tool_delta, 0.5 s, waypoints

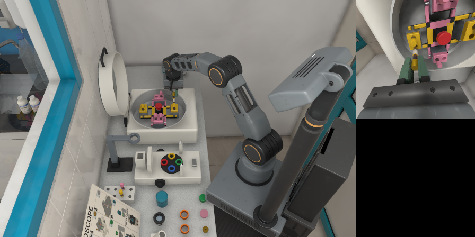R -27 1025 1086, 0 100 0, -100 0 -2, 14. Base. Camera 1228, 0 75 67, 100 0 0

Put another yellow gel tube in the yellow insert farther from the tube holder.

R498500508500500500496 B500500500
